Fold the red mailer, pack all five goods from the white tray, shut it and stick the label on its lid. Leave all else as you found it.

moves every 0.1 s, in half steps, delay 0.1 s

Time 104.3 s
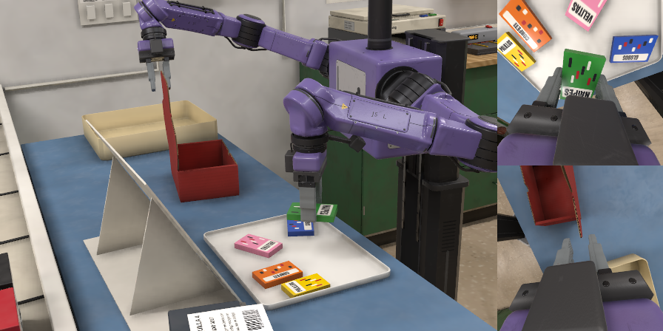C519 R439593672510590458402501479029e500567742 L526625534501600500525500597057e608594529

L420480589501484502500
L419484590501484502500
L418488592501482502500
L418490592501482502500
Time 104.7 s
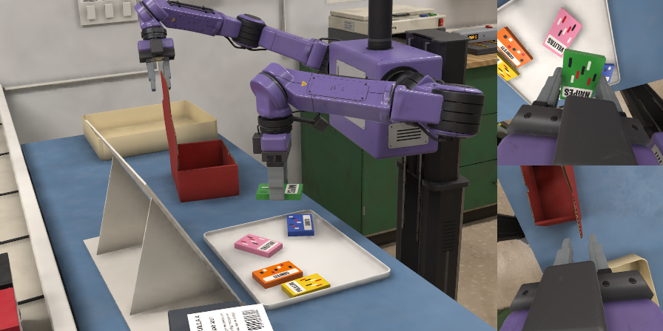C519 R439593672510590459402501479029e500567742 L511622551501600500514500599057e593577529

L417490591502482504500
L419488590502484504500
L420488592502484504500
L420488593501484502500
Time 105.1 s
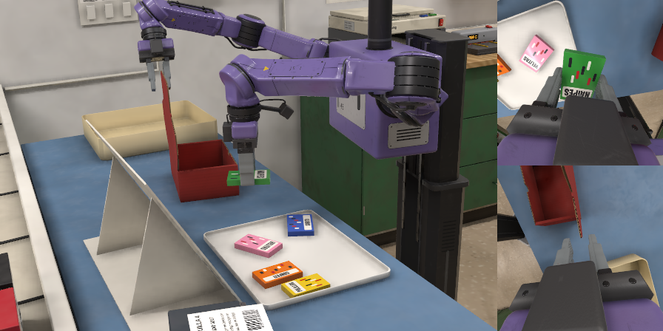C519 R439593672510590459402501479029e500567742 L496620568501600500503500600057e575563535

L425490598501484502500e412466562
L434492604501486502500e419474563
L449496611501488502500e429478565
L461496614501490502500e437478568
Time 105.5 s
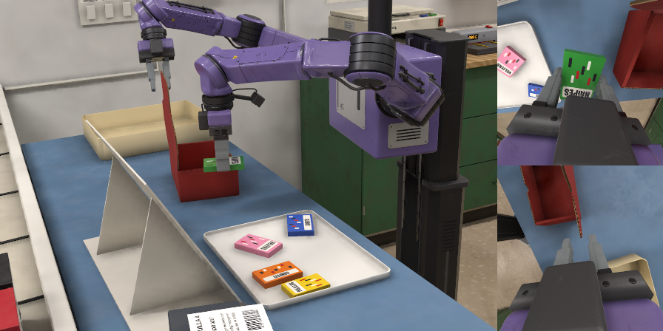C519 R439593672510590458402501479029e500567742 L482618587501600500493500600057e558556547

L467496617501492502500e442482570
L468496619501492502500e444486573
L471498620501492502500e447490579
L470498618501492502500e449492584
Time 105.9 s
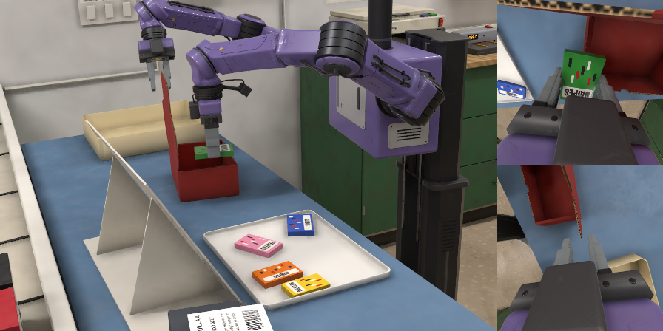C519 R439593672510590458402501479029e500567742 L476618610501600500487500599057e546552561

L470498618501492502500e454498589
L470500618501492502500e455504592
L471512616501492502500e458514593
L472530604501492502500e463524584
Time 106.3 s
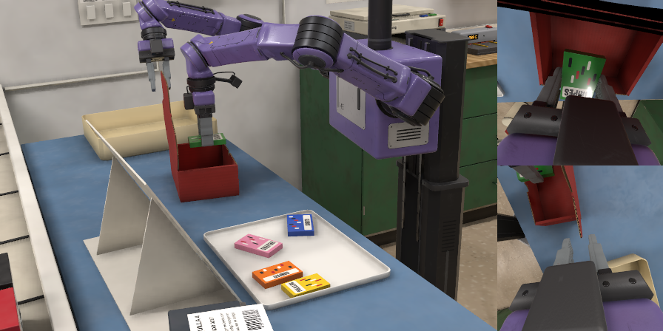C519 R439593672510590458402501479029e500567742 L470618632501600500482500598057e536551578

L481566571e467536556
L489596536e474544524
L495616509
L497614499
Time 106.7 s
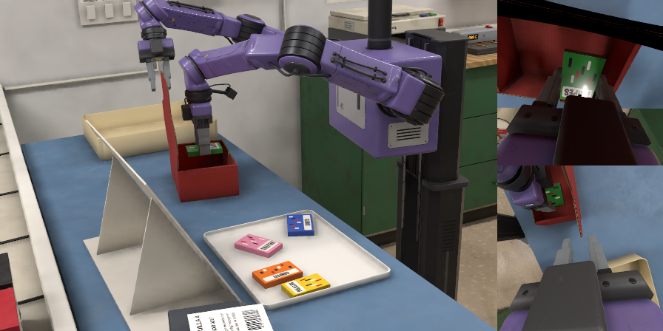C519 R439593673510590458402501479029e500567742 L467632645501600500479500598057e529558591

L499584498
L499548498
L499518498501498502500
L501506497501498502512
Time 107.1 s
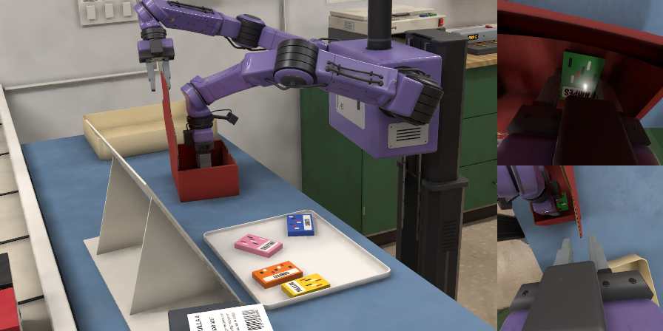C519 R439593672510590458402501479029e500567742 L467647645500600500479500598057e526564592

L501500497
hold
hold
hold
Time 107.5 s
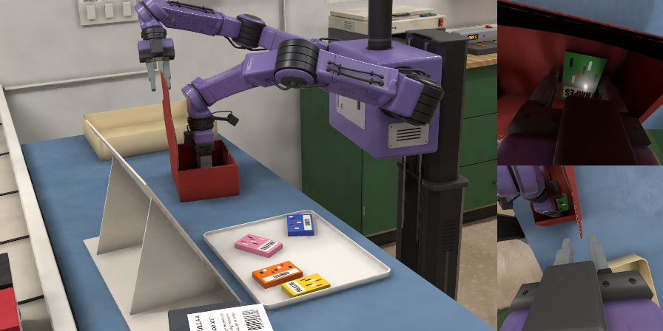C519 R439593672510590458402501479029e500567742 L467647644500600500478500598069e526564591

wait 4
L501498502
hold
hold
hold
L502456499e507486492
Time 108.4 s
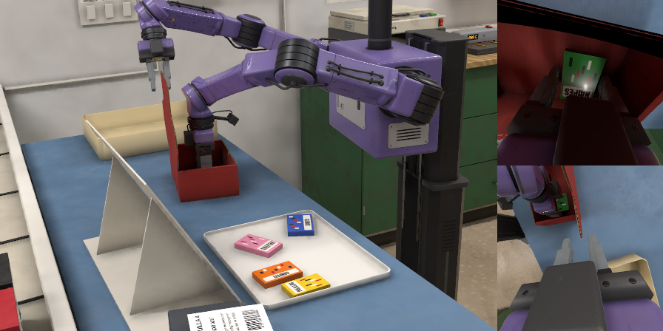C519 R439593672510590458402501479029e500567742 L467647645500600500478500598069e526564591

L502412499
L501382497
L504384494500500500503
L507400468499492498500e526458476
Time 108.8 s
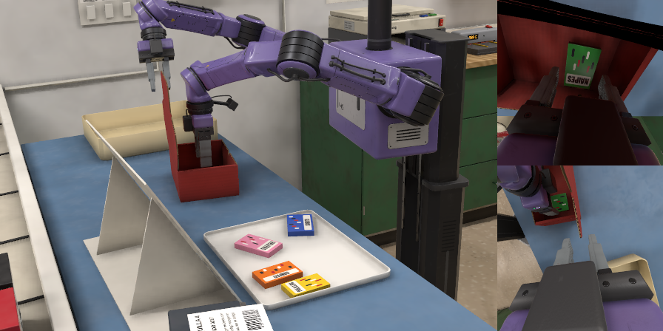C519 R439593672510590458402501479029e499567742 L467636645499600500478499598069e529559590

R500500500 L513422439499484498500
L521456410501478497500
L528484391500474500504
L531498383500472500500e546484416
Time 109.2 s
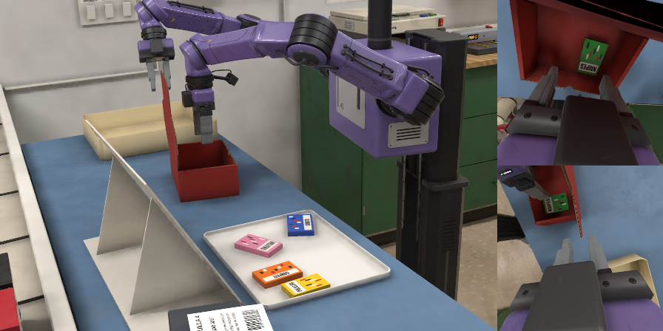C519 R439593673510590458402501479029e500567742 L469619637499600500472500596072e535550583

L531502383499472498500e550490419
L531502383499472498500e550494423
L529502384499472498505e553494430
L529502384499470498500e555500434
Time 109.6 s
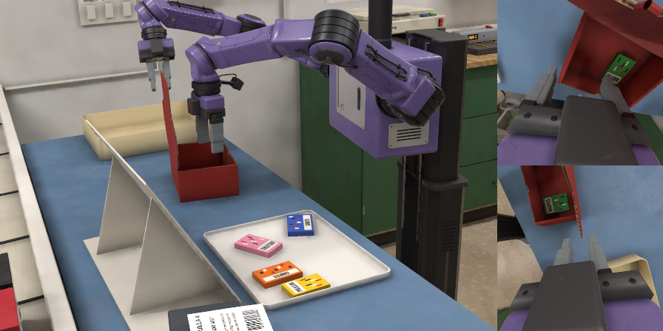C519 R439593672510590458402501479029e500567742 L475618613499600501454499589076e545548567

L531504383499470498500e557504438
L539504386499466498500e562504439
L549506393499464498500
L569510407499456498500
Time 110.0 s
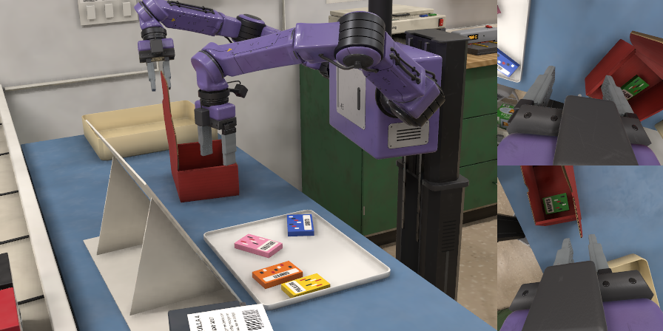C519 R439593672510590458402501479029e500567742 L481618591499600501437499578081e556548555

L586514421499450498500
L600516435499444498500e600508450
L603516442499442498500e604516453
L604518444499442498500e607538449
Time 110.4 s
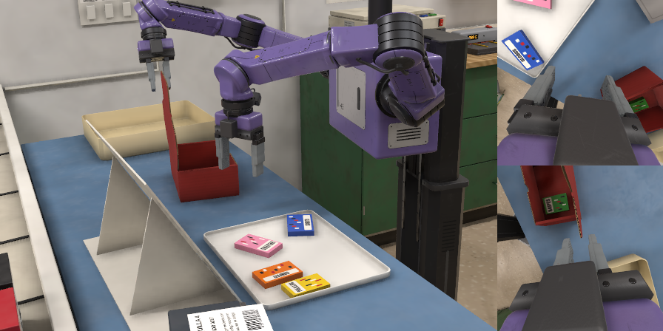C519 R439593672510590458402501479029e500567742 L496620576499600501416499554081e573548545

L605518446499442498500e608572442
L601518447499446498500e604608439
L597516452499448498500e593648445
L568514466499462498500e561630464
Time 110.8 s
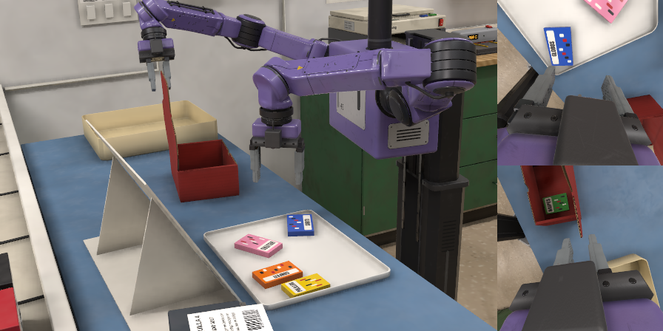C519 R439593672510590458402501479029e500567742 L515623565498600501402498520081e594561534

L534510484e524574486
Le504516498
hold
hold
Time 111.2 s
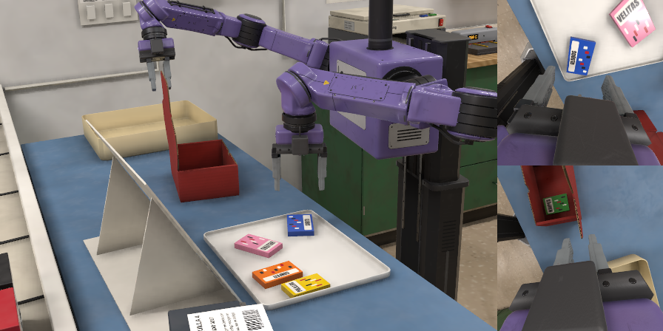C519 R440593672510590459402501479029e500567742 L524624561498600501400498503081e602579529

hold
hold
L502500499
hold
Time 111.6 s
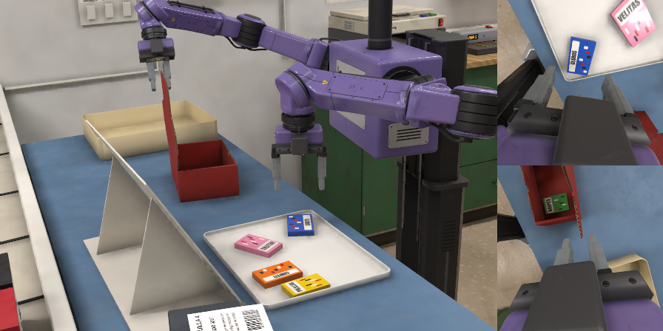C519 R440593672510590458402501479029e500567742 L524625561499600500400499503081e602578529

hold
hold
L499538498499500498486e494524496
L498576496499500498484e497540495
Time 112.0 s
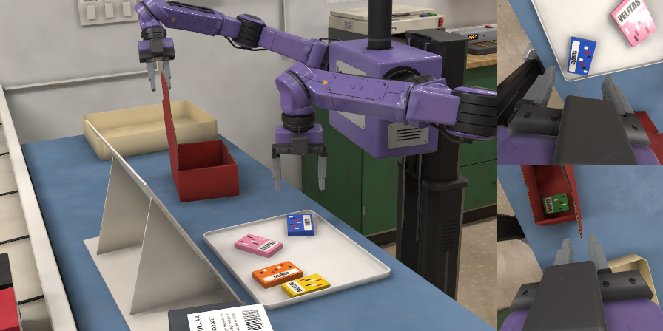C519 R439593672510590458402501479029e500567742 L524625561499600500400499503081e602579529

L500602496e500544496
L499598498500500500500e500532496
L500574500
L501544502
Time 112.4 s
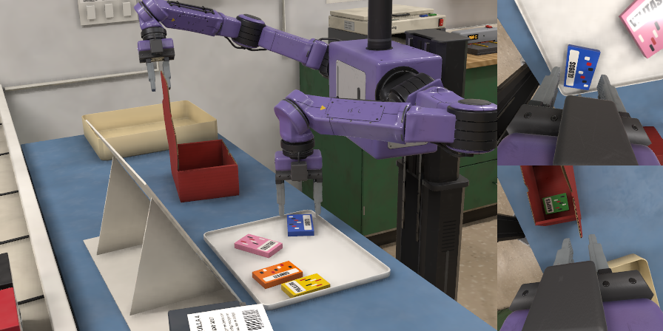C519 R439593672510590458402501479029e500567742 L524641560501600500400501503065e601585528

L500518500
hold
hold
hold
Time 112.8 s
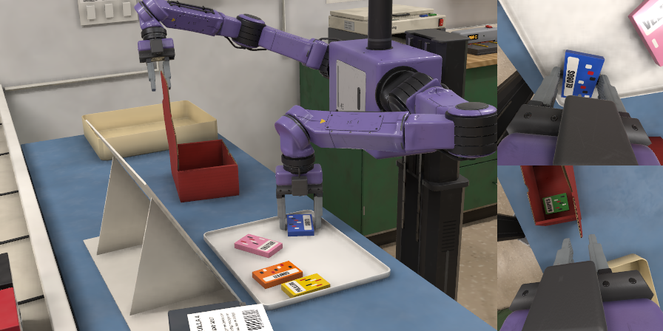C519 R439593672510590458402501479029e500567742 L524646560500600500400500503065e601586528

L500500500500500500481
hold
hold
hold
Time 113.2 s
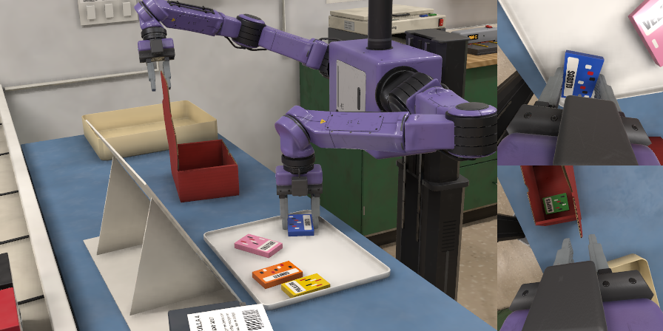C519 R440593672510590458402501479029e500567742 L524647560500600500400500503054e601587528

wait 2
L500494500500500500490
L500482500
L500462500
L501442502
L501444502
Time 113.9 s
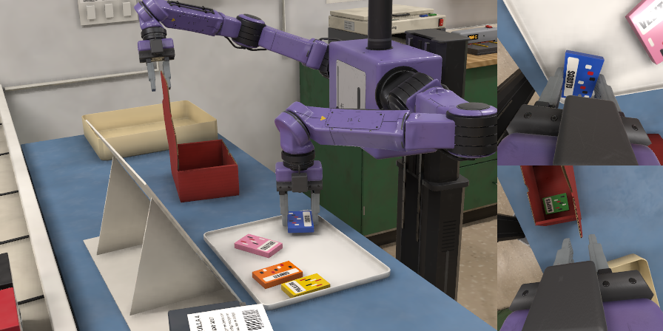C519 R439593672510590458402501479029e500567742 L524643560500600500400500503054e602586528

L500466500
hold
hold
L500500500
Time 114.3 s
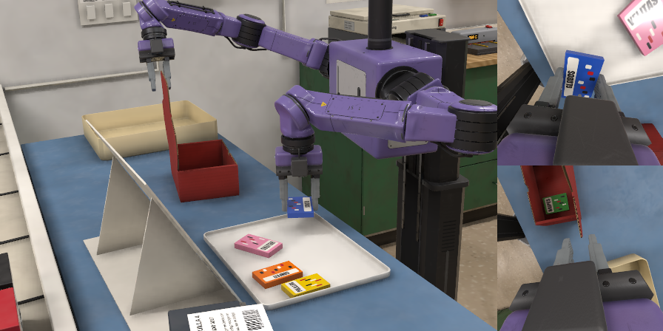C519 R440593672510590458402501479029e500567742 L524636560500600500400500503054e601585528

hold
hold
L499498503
hold
hold
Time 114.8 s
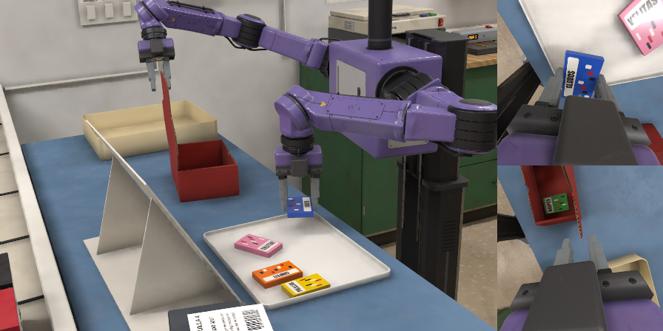C519 R440593672510590458402501479029e500567742 L524636560500600500400500503054e601585528

hold
L472468516500514500500
L441436530500528500500
L415424545500544500500
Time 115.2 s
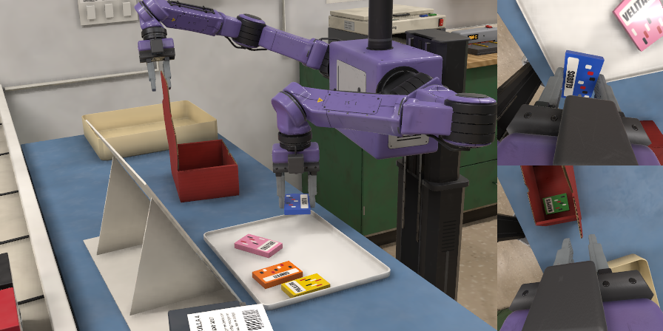C519 R440593672510590459402501479029e500567742 L521633562501600500400501508054e600582528

R497502504500500500500 L406438554500554500500e402406536
L399458557501562502500e395432541
L395472559503568501500e391454545
L393480560504570503500e391468550
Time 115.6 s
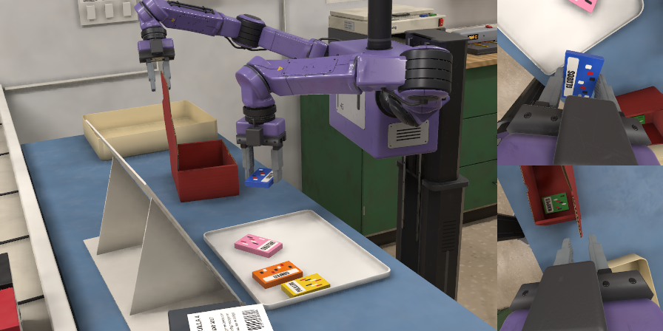C519 R439593672510590459402501479029e500567742 L503622572501600499410502543054e581561535

L394482566502570504500e394484553
L407486580501564502500e402492555
R501500502 L423490594501558502500e411496560
L442494607501550502500e423496561
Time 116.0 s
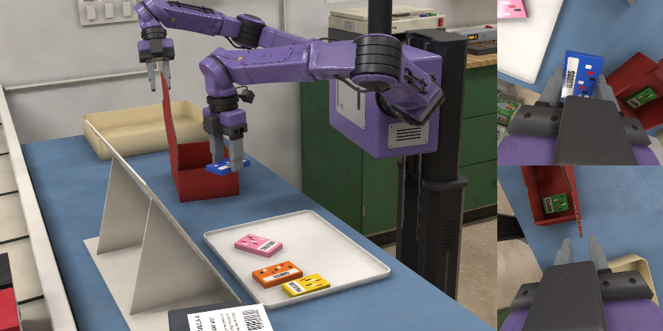C519 R439593672510591459402501479029e500567742 L484619585501600499436501577054e560556545

L458496615501542502500e433496563
L468498619501538502500e436498566
L469500621501536502500e440502569
L469512617501534502500e441510570
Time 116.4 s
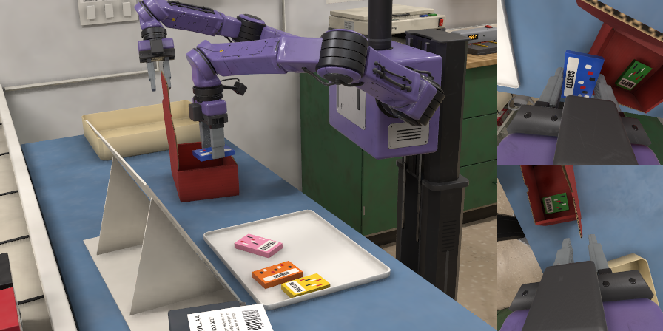C519 R440593672510591459402501479029e500567742 L476618607501600499460501592054e546555558

L471530607501532502500e444520569
L480566574501522502500e456534543
L489598538501512502500e467546518
L498620510e475554499
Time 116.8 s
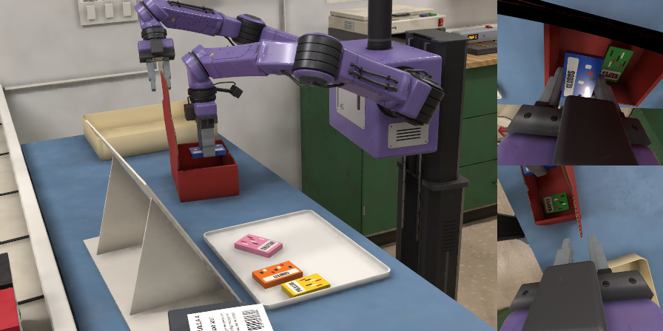C519 R439593673510590459402501479029e500567742 L471626625500600499477501597054e535559571

L500620500e480554496
L501588497
L500550500
L502518499
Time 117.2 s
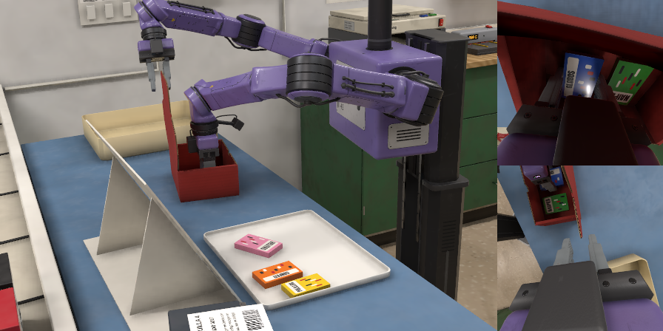C519 R439593672510591459402501479029e500567742 L471644625500600500478501598054e531568571

L503506501500500500512
hold
hold
hold
hold
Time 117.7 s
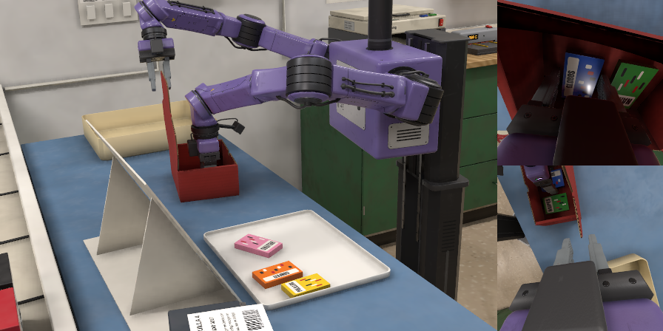C519 R440593672510590459402501479029e500567742 L471647625500600499478501598066e531569571

hold
L500454500
L499408498e516460497
L501378497e521448499
L505380491500502500503e523452498
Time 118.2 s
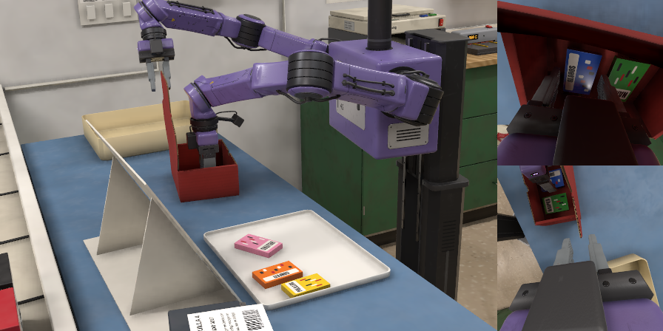C519 R439593672510590459402501479029e500567742 L471639625500600500478500598066e532565571

L511400464500508500500e532460478
L517428430499514498503e541476452
L525462399499518498500e549494430
L530486386499520498504e553510421
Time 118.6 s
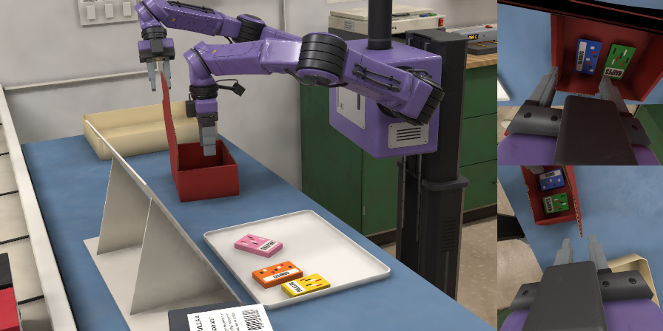C519 R439593673510590458402501479029e500567742 L473620619499600499483500599072e538558566

L534498380499522498500e559520419
L534502380499524498503e561524422
L534504380499524498500e565528427
L536508381499526498500
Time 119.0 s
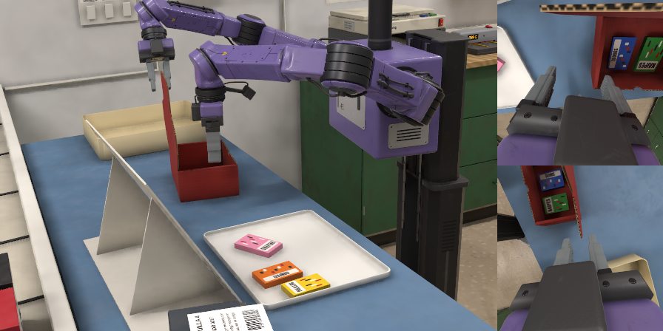C519 R440593672510590459402501479029e500567742 L479618597499600500497500600079e549560551

L541512381499530498500
L543514382499536498500
L547516385499538498500e571544449
L548518386499540498500
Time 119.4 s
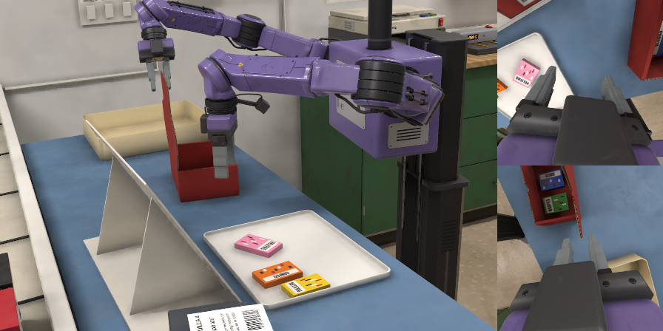C519 R439593672510590459402501479029e500567742 L486619575499600500517500599079e562566539

L548518386499540498500
L548518386500542500500
L550518386498542501500
L546518392497538499500
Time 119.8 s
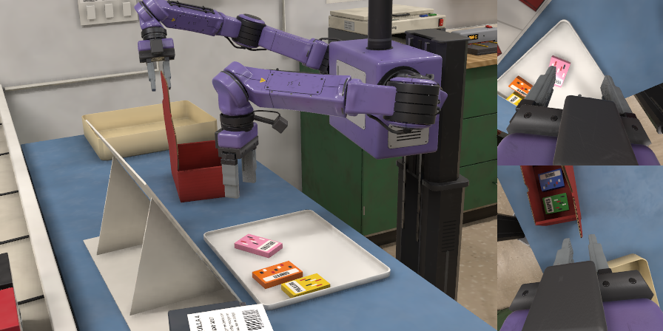C519 R439593672510590459402501479029e500567742 L495622554499600500542500591079e576574532

L532512427497526499500
hold
L504502494
hold
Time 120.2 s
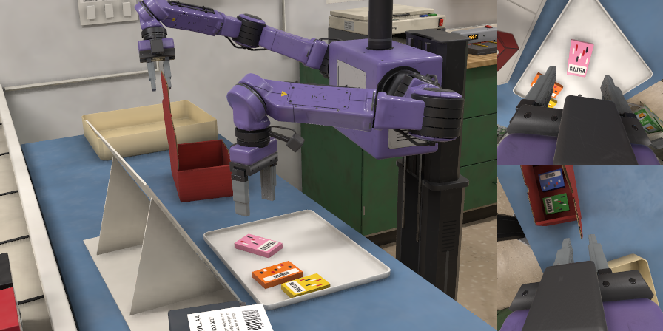C519 R440593672510591459402501479029e500567742 L501625539499600500558500581079e584579529

hold
hold
hold
L499500498
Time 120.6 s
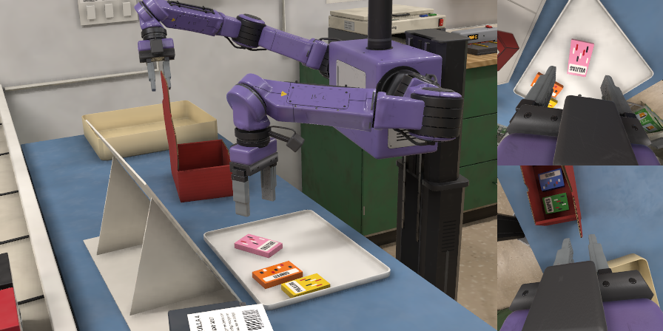C519 R440593672510590459402501479029e500567742 L501625539499600500558501581079e584579529

hold
hold
hold
L500538500502500499488
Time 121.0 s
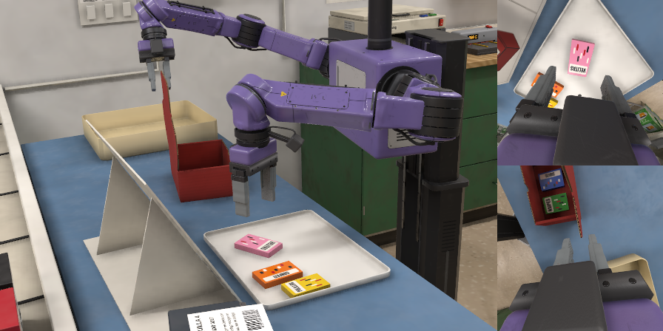C519 R439593672510590459402501479029e500567742 L501625539499600499558501581079e584579529

L502576499502500499486
L502602499e505530496
L502598499e503528496
L500572500500502500500e499520498
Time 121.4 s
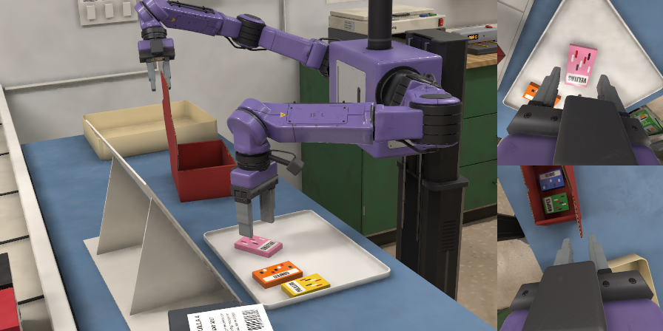C519 R439593672510590459402501479029e500567742 L501639539500600500558500581065e584581529

L500542500e497512499
L500518500
hold
hold
